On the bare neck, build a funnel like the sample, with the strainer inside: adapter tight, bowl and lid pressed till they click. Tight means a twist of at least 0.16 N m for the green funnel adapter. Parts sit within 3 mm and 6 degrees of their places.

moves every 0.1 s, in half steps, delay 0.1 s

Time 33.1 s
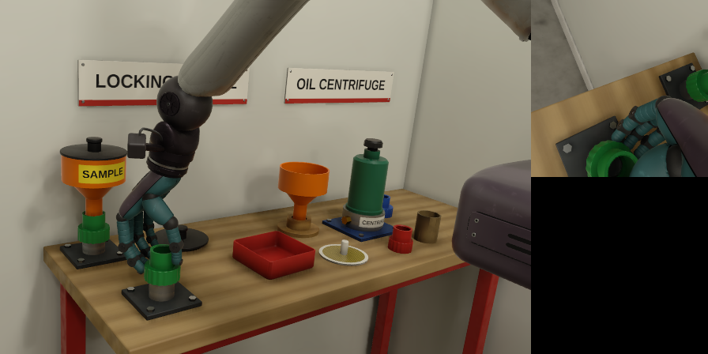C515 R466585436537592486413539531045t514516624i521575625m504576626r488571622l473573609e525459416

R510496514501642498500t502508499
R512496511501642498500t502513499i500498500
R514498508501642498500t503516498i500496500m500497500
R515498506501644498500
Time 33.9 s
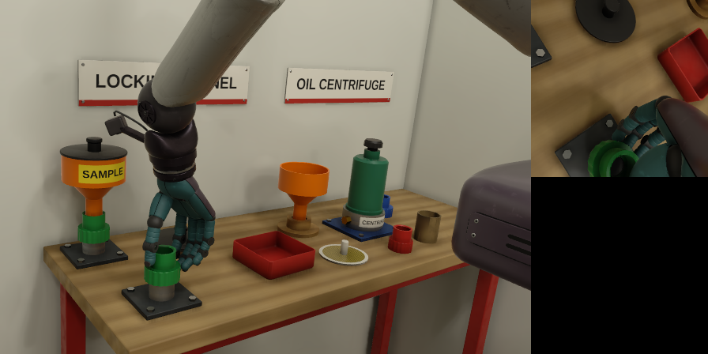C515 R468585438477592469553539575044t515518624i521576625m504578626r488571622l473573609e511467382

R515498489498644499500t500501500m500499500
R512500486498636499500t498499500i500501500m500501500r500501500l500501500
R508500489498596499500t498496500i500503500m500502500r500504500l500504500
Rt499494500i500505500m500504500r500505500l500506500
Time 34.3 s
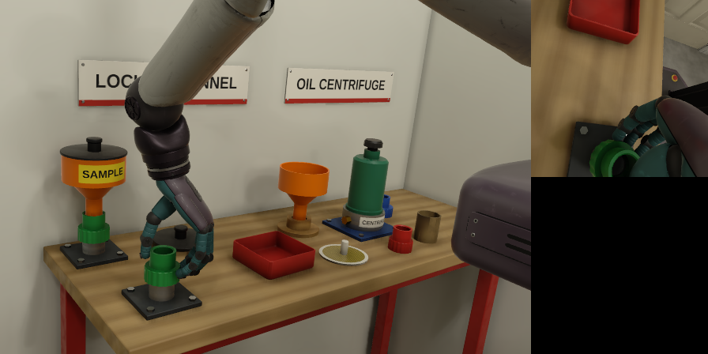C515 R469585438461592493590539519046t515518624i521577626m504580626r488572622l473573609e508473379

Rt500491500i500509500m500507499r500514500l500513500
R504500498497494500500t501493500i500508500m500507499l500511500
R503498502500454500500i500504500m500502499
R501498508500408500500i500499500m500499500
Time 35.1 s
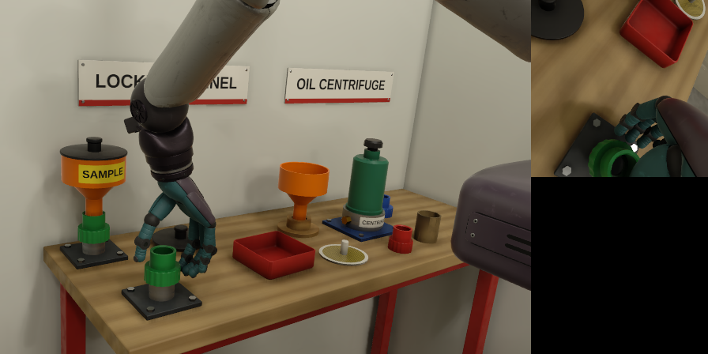C515 R468585438471592473567540563063t515508624i521586626m504586625r488587622l472588609e509470380

R487498501500360500500
R490498498500360500500
R489498495502360501500
R491498491502358501500
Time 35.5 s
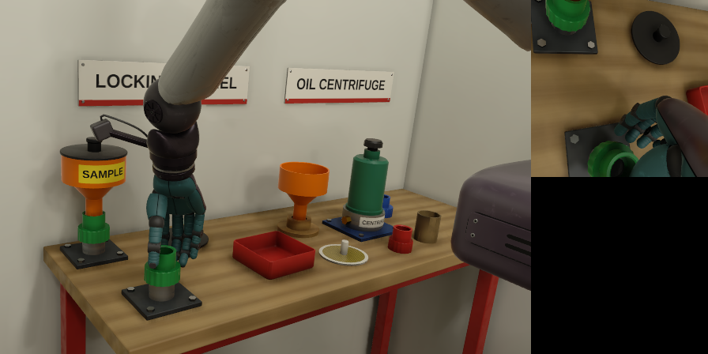C515 R467586438502592460497540592063t515508624i521586626m504586625r488587622l472588609e512464388

R492498490502358501500
R494498488500358500500
R496498488500360500500
R498498486499360502500
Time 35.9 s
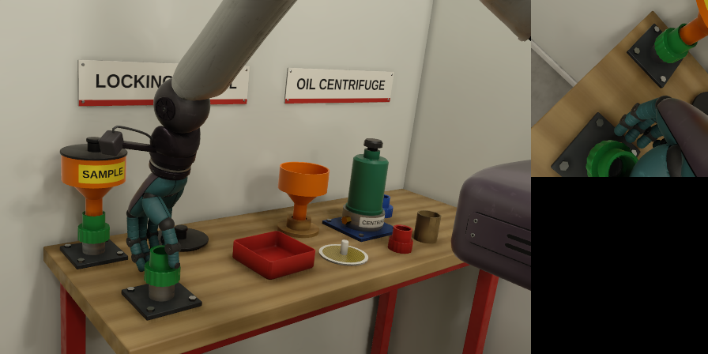C515 R466586437531592476428540557063t515508624i521585626m504586625r488587622l472588609e519459405

R502496487499360502500
R506498485499358502500
R509498487499358502500
R511498488499358502500
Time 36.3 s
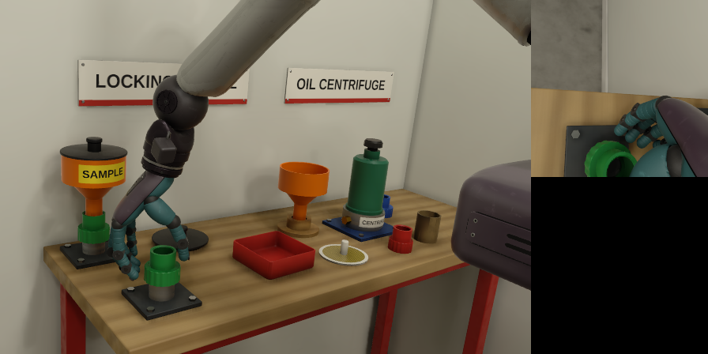C515 R466586435539592508410539483063t515508624i521585626m504586625r488587622l472588609e528461424

R514498490500360500500
R516498494500360500500
R517500497500360500500
R517500500498358499500
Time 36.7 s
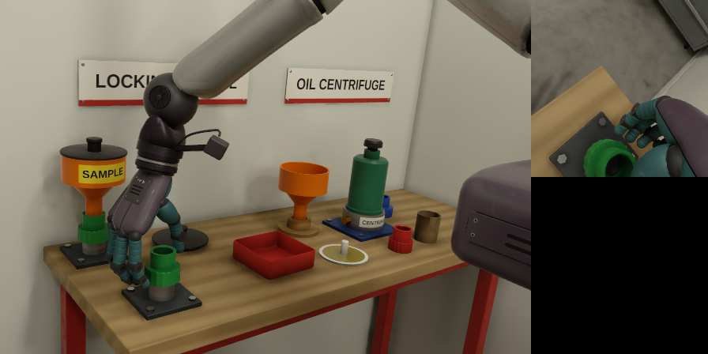C515 R468585435520592534453540421063t515508624i521585626m504586625r488587622l472588609e534468435

R516500502498358499500
R517498504500358500500
R515498506500360500500
R513498509500360500500
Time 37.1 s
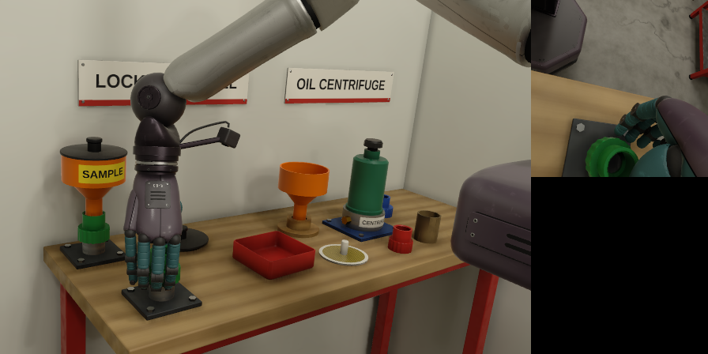C515 R469586436487592537529539413063t515508624i521585626m504586625r488587622l472588609e535475440

R509500511500360500500
R508500513500366500500t500506500i500495500m500494500r500495500l500494500
R506498509500398500500i500490500m500490500r500490500l500490500
R504498505500438500500i500496500m500495500r500495500l500496500
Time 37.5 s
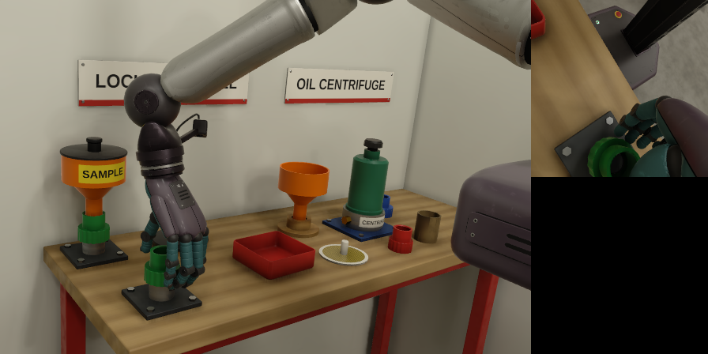C515 R469586437464592516584540463057t515510624i521583626m504583625r488584622l473584610e535476440

R502498501500472500500t500504500i500495500m500495500r500495500l500497500
Rt500504500i500500499m500501500r500497500l500498500
Rt500504500i500499500
Rt501504500i500497500m500498500r500496500l500496500
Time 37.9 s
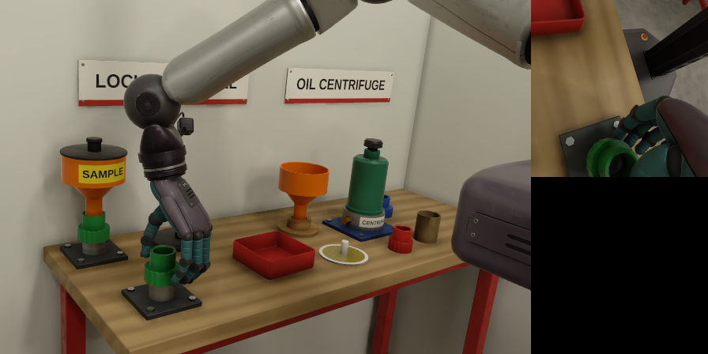C515 R469586437462592508590539480049t515516624i521579625m504580626r488577622l473579610e535476440

Rt501512498i500491499m500495499
R503498500500510500500t502523495i499486498m500492498
R501498496500550500500t503535489i499479495m501489497
R500498490500594500500t503537487i499477495m501488497
R498498486502628501500t504538486i499475494m501484496r500497500l500497500
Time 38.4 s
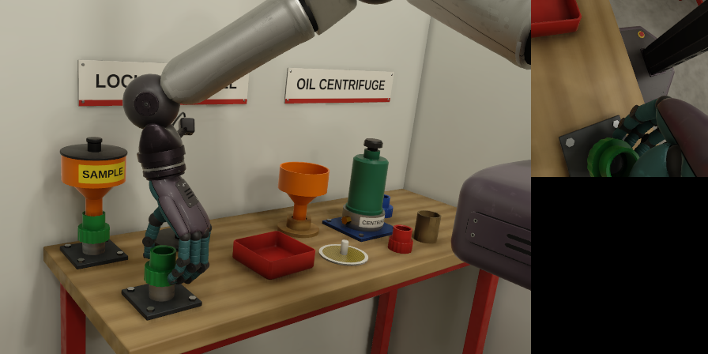C515 R469586437463592512588539472043t515520624i521578625m504579625r488574622l473575610e534476440

R496498485502640501500
R492498487500644503500
R489498488500644503500i499475494
R487498491502644504500
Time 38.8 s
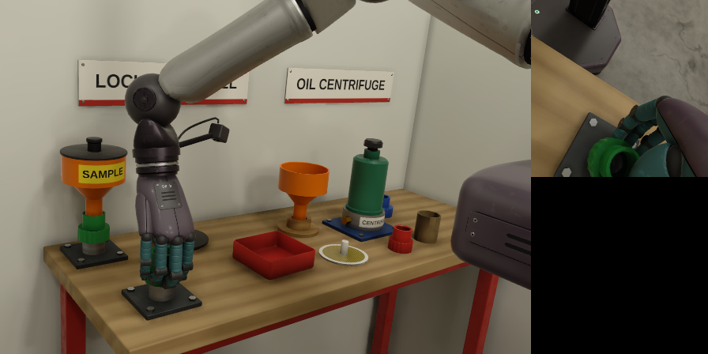C515 R469586436484592535541538417042t516521624i521578625m504579625r488571622l472573610e534476439

R486498492503644502500
R485498497503644502500
R486498500503642500500
R485498504503642500500
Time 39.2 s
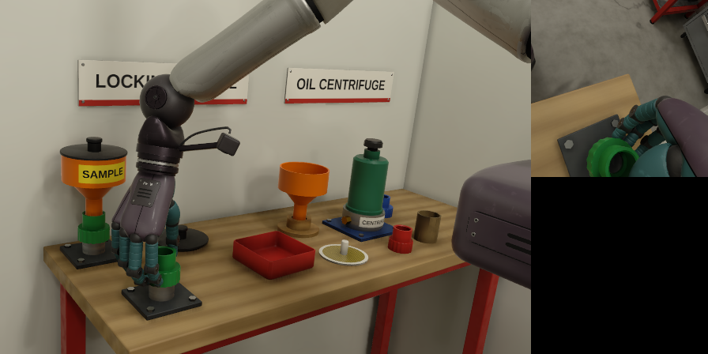C515 R468586435516592535463538415042t517521624i522577625m504579625r488571622l472573610e534471437

R485498507503644500500
R487498508504644501500
R489498512504644498500
R492498514504644498500
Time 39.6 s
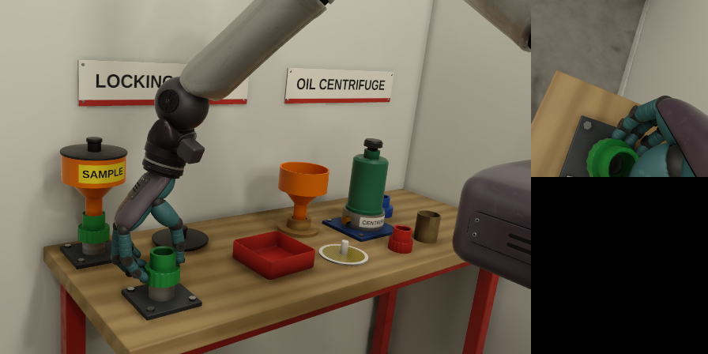C515 R467586435537592509411538473042t516520624i522576625m504578625r488571622l472573610e531463429

R495498514502644497500
R500498514502644497500
R501496516502642497500
R507496515501642496500
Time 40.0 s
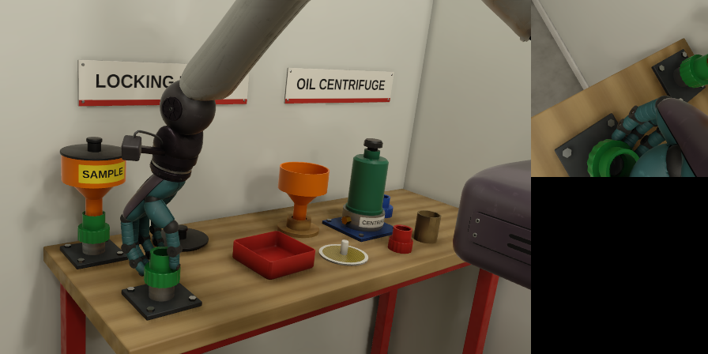C515 R467586436531592478423538550042t514519624i521575625m504577625r488571622l472573610e522459411

R510496514500644497500
R512496511500644497500
R513496509498640499500
R513496506497612498500
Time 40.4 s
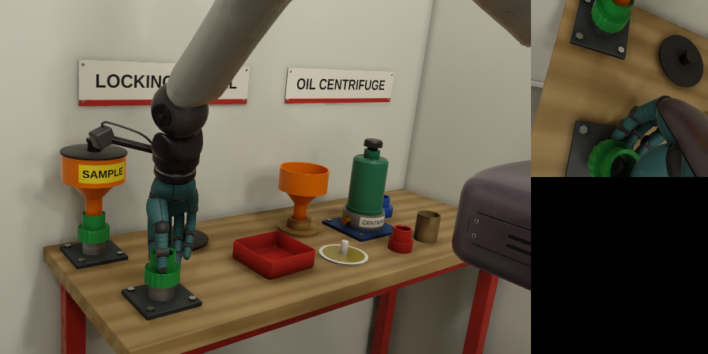C515 R467587437503592462489538592042t513520624i521576625m504578625r488571622l472573610e513462390

R511496505497584498500
R509496504497562498500
R509496501497554500500
R509496501497552500500
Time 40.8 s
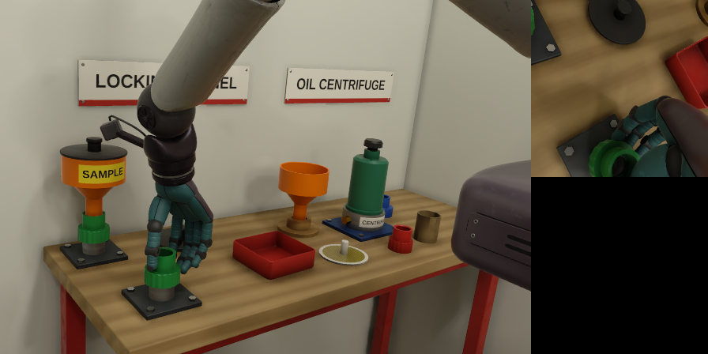C515 R467587438482593466542538583042t512520624i521576625m504578625r488571622l472573610e510468381

R509496501496552502500t509539486i499478494
R510496500496552499500
R510496500496554502500t511539486
R510496500496554502500
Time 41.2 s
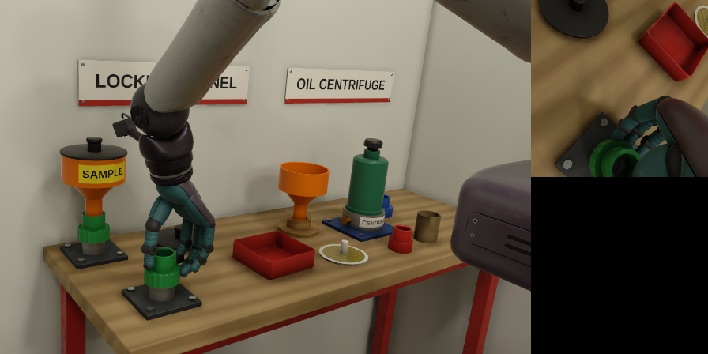C515 R468587438472593474565538566042t510521623i522576625m505579625r488571622l472573610e509471379

R510496497496552502500t512538486
R508496499496542502500t513538486m499483496r500494498
R508496499496530502500
R503498500500496500500t516538486i497478494
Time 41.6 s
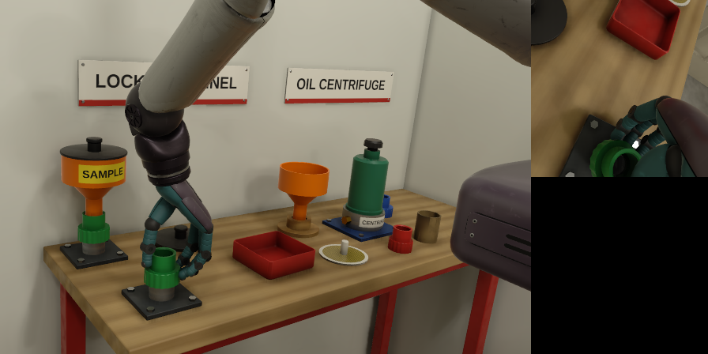C515 R468587438466593483581538544041t509521623i523575625m505579625r488571622l472573610e508473378

hold
Rt518539485
hold
hold
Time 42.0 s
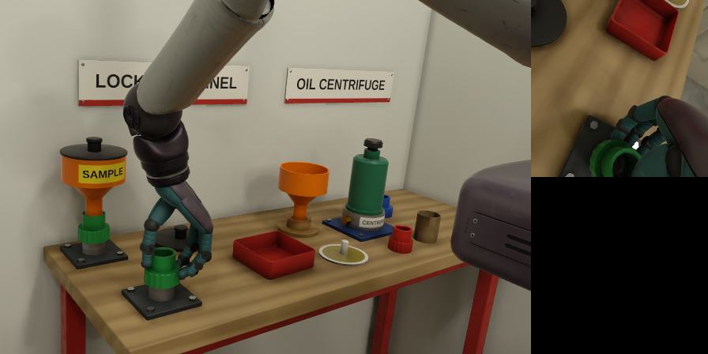C515 R468587438467593484580536547041t512521623i523575625m504579625r487569621l472573610e508473377

Rt512535488i497482496m500488498
Rt511528493i497490498r500497499
Rt510503502i498514498m499504498r500508501l499504500
Rt505469500i501540491m499525496r500524500l498518497
Rt505445485i501549484m500544487r500549490l497533491
Rt496449482i499536486m500543485r501548485l497542480
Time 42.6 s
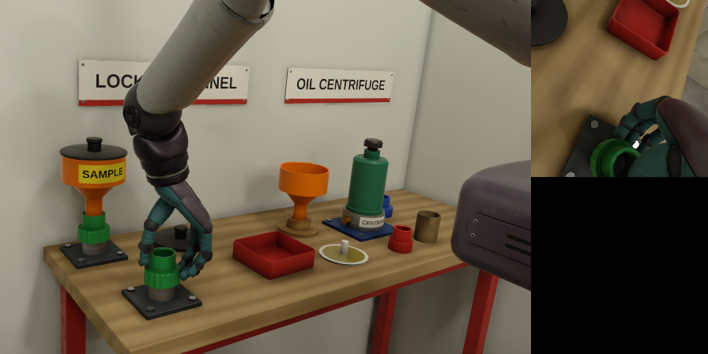C515 R468587438467593484580537547057t519516626i521591624m504586624r487579622l471579609e508473377

Rt498471483l497532479
Rt496490491i499507495m500510494l501517484
Rt498497496m500504498r500507495l501507492
R503494500l501503496
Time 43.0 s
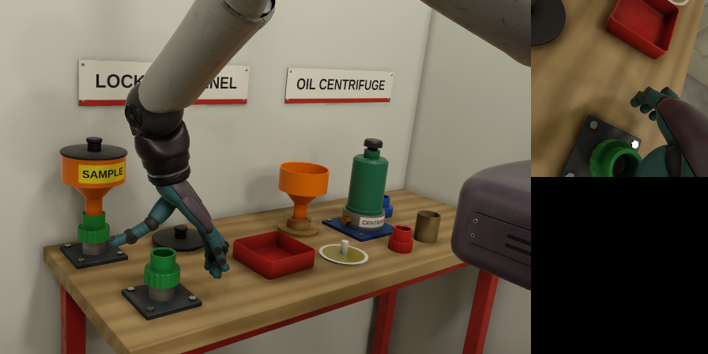C515 R468587438466593483581538546096t516465608i521627609m504629609r488626608l468622587e508473378

R503478500
R504460501
R508442506504502501500
R518432515507504500500t500504504i500494505m500493505r500494505l502495506
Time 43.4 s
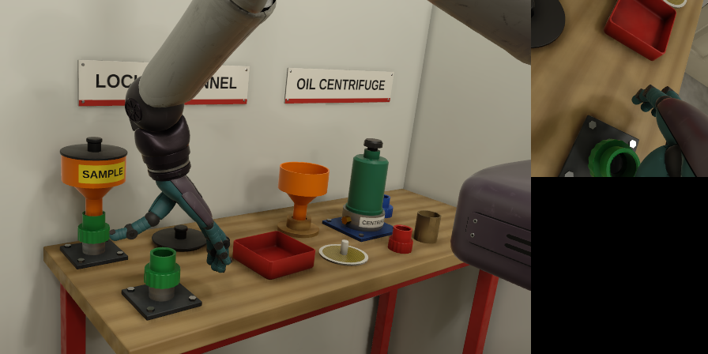C515 R468585438466593483581538546096t515464606i521629607m504630609r488631604l470624585e509471377

R542426542517508500500t500512510i500488510m500487510r500488510
R565424570526512498500i500489509r500488509l502495505
R587428595531514497500t500508506i500495504m500495504r500495504l501495505
R598436608534516497500t500502502r500498502
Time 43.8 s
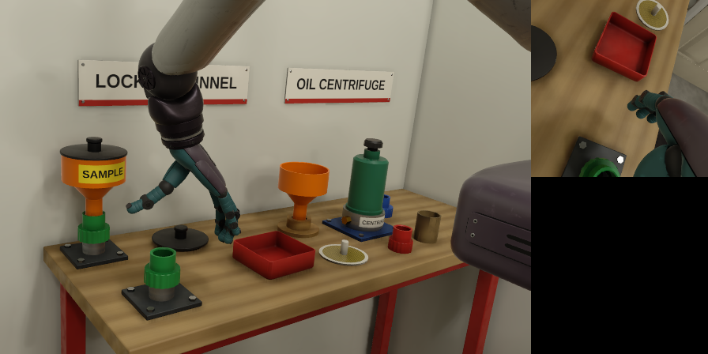C515 R474572444466594492582534545096t515473615i521620615m504620617r488620613l472618591e512463374

R602442613534514497500t500507503i500493503m500496501r500499501
R602448613534514497500t500498498i500498501m500499501
R603452614534514497500t500499499
R604456612537514496500t500507502i500496502m500497501
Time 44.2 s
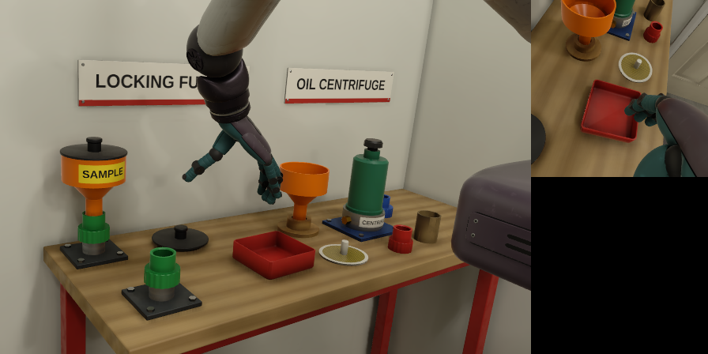C515 R491561465468594514587523544096t515479618i521614618m504616619r488618615l472615594e514460374

R605460615537512496500t500499500i500501500m501500500
R605464615535510495500t500498500m500501500
R604468617535510495500
R603474614535510495500t500499499
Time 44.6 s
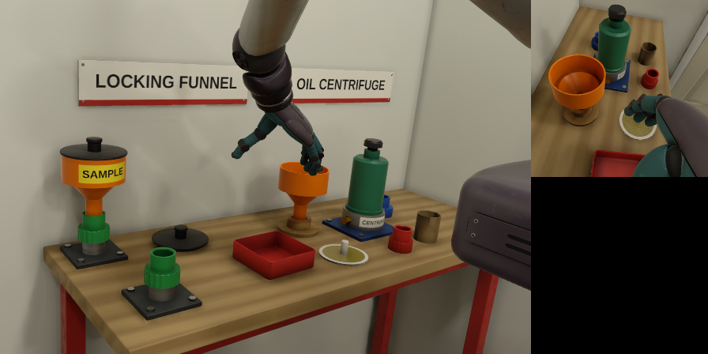C515 R506555483471590533590514541096t515479618i521615618m504616619r488618615l472615594e512462378

R593484604532508496500
R578496591527506497500
R554510570518504498500
R534518549
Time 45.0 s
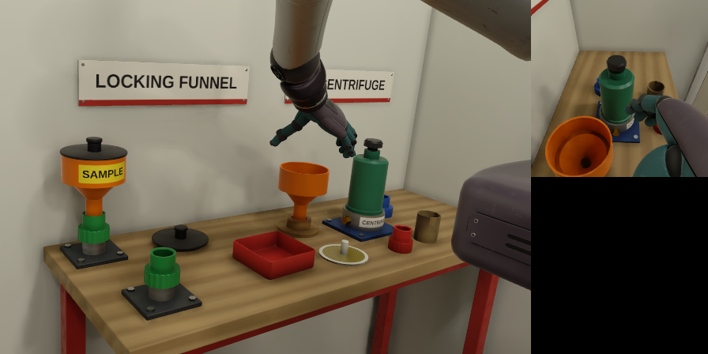C515 R525551506476581553592503538096t515477617i521617618m504618619r488618615l472615594e509470386

R517516524
hold
hold
hold
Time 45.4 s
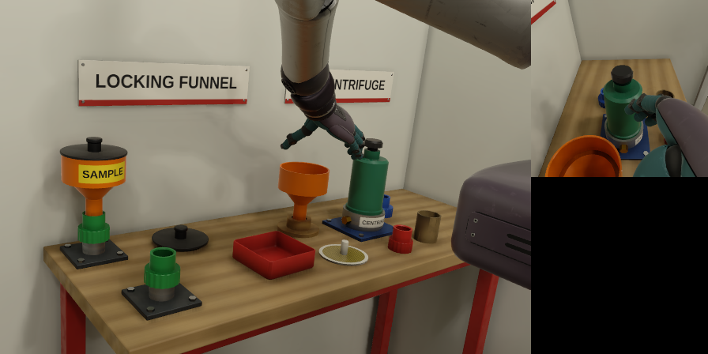C515 R529553512477579557593501537096t515477617i521617618m504618619r488618615l472615594e509475392

hold
hold
R500508507
R498518516
R494532525
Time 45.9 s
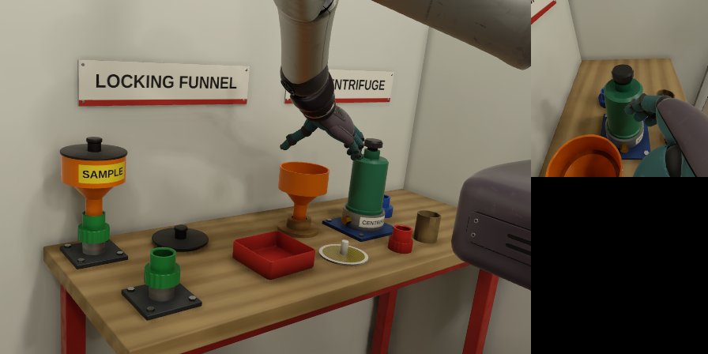C515 R528554513477579557593501537096t515477617i521617618m504618619r488618615l472615594e509475392

R491542530
R489550536
R487554540
R489550536
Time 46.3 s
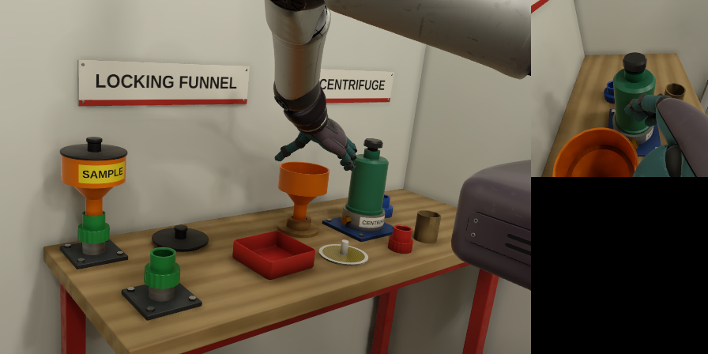C515 R526562518477579557593501537096t515477617i521617618m504618619r488618615l472615594e508482397

R491542530t500503502i500494504m500493504r500494504l500494504
R492530521t500511506i500488507m500487506r500488507l500489508
R497520515t500511506i500487506m500487505r500488506l500490507
R499510509i500485504m500488503r500488503l500490506
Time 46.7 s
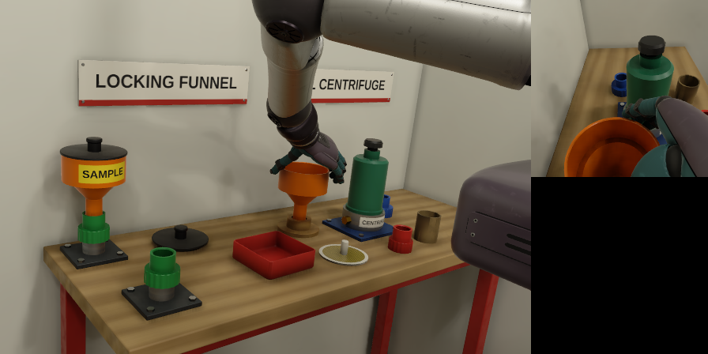C515 R524569524477579557593501537096t515483620i521609623m504608624r488610620l472607600e508490402

Rt500501501i500498501m500490501r500489501l500492504
Rt500498499i499504499m500499501r500495500l500495503
Rt500520505i499494502m500495500r500497500
Rt500539507i499481505m500491501r499500500
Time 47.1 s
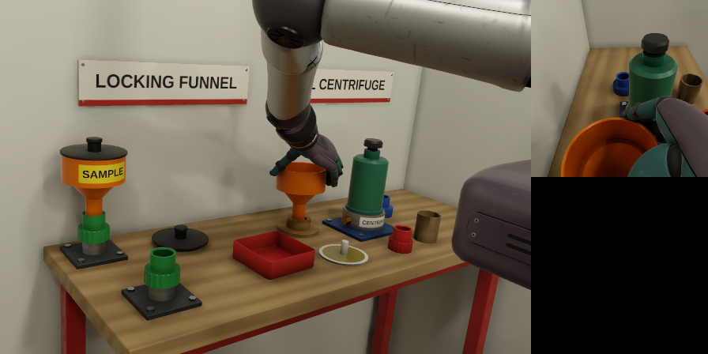C515 R524570524477579557593501537096t516483621i521608623m504602625r488599622l472599605e508491404

Rt501552504i499473505m500486500r500499500
hold
Rt500550503i498473505
Rr500493501
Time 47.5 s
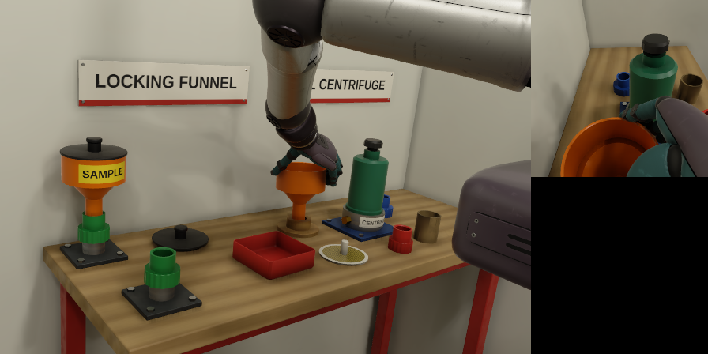C515 R524569524477579557593501537096t516486623i522607624m504601625r487599621l472598606e508491404

R503502500
R503486500
R502466497
R499448492500496500500
R492434480500490500500
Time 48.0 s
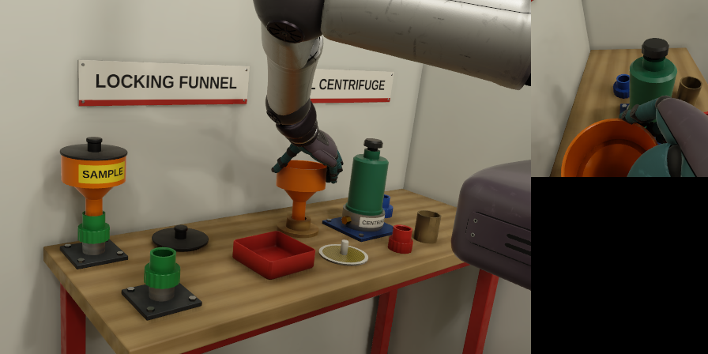C515 R524566524477579557593500537096t516487623i522606624m503601625r487597622l472598606e508490403

R472432449502478501500
R454434416500468503500
R435442388500458503500
R428450373500454503500
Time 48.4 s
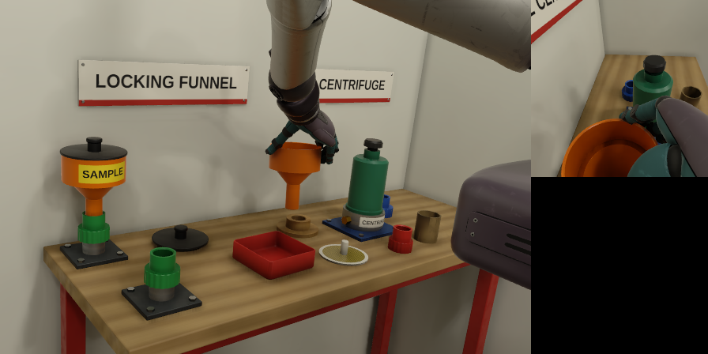C515 R519556517470579554588501547096t515487623i522606624m503601625r487597622l472598606e509477395

R424460368500454503500
R424466368500454503500
R421470369500454503500
R420472368500454503500t500548503i497474505m502486500r502494500
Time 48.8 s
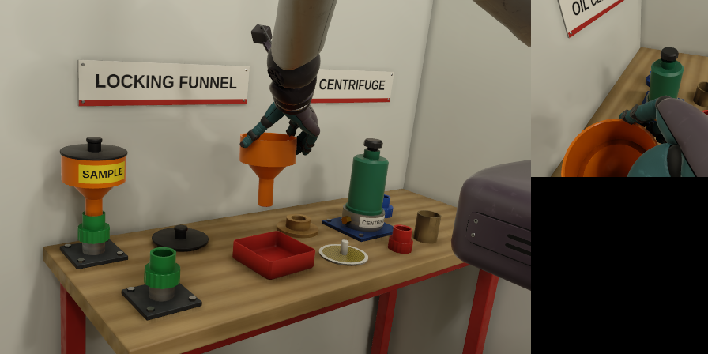C515 R503548491454578543569502572096t515487623i522606624m503601625r487597622l472598606e513461377

R420474368502454504500
R421478366499454504500
R421482366499452504500r502497500
R419486368499452504500
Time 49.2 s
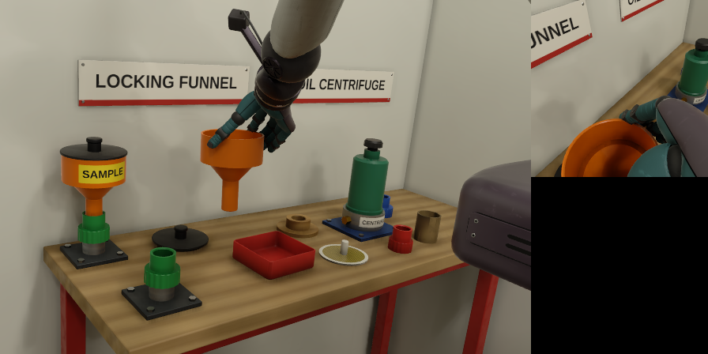C515 R488544467442577529547502588096t515487623i522606624m503601625r487597622l472598606e521451362

R422492372500454503500
R424500378500458503500
R440512401499468502500
R456522427499478502500
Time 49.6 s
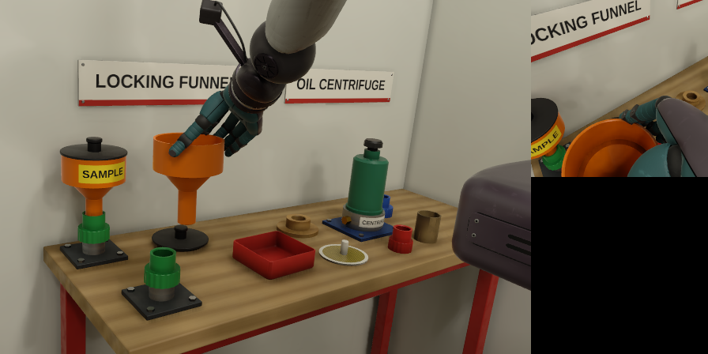C515 R474543444436576512521502598096t515487623i522606624m503601625r487598621l472598606e528445353

R476532458e488526479
R491536481e480532486
R501528496e483524493
R503512500499500502500e490512500
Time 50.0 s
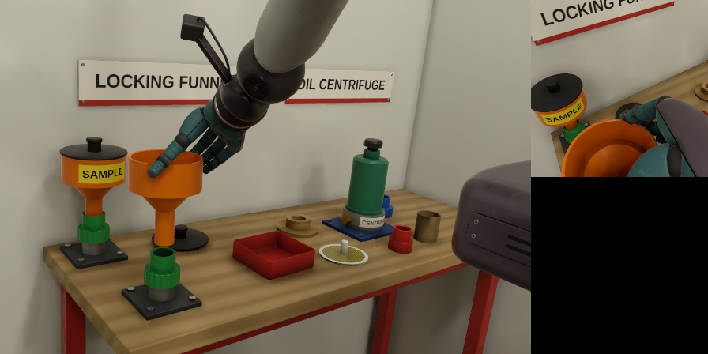C515 R469549437435575507514503599096t515487623i522606624m503601625r487598621l472598606e528448349

R504502501
hold
Rt500547503i496473505m502486500r501496501
hold
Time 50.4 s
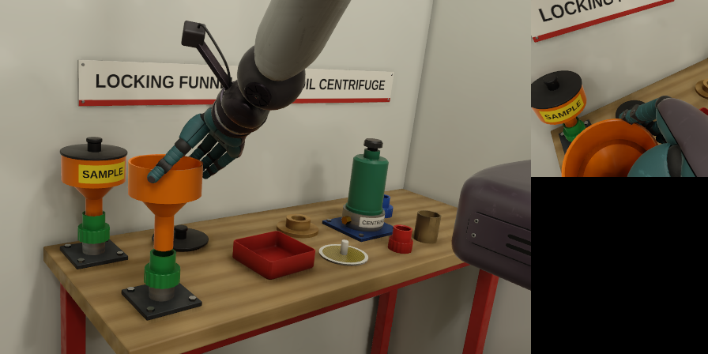C515 R469550437434575507514503599096t515487623i522606624m503601625r487598621l472598606e526449349

R503500500503500502500
R503502500505500503500r501494501
R502506497
R502508497
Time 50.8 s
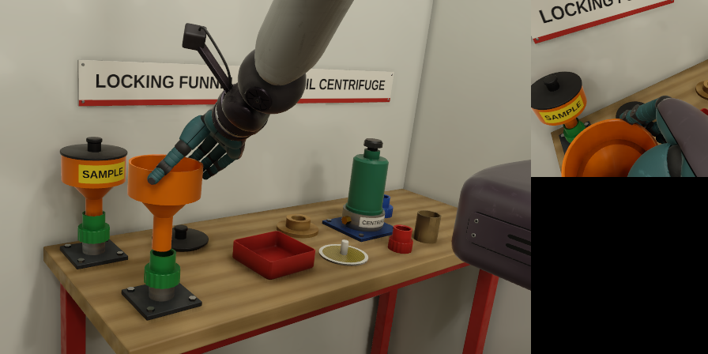C515 R469550437434574508514502599096t515487623i521606624m503601625r487597622l472598606e526451348

R503512500
R504512501
R504514501
R503516500
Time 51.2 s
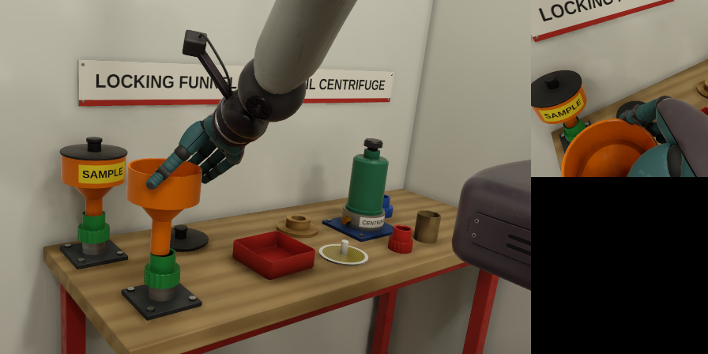C515 R469552437433574509514501599096t516487623i521606624m503601625r487597622l472598606e525453347

R501520498
R498524499
R498528499t499550503i499476505m500486500
R498532499
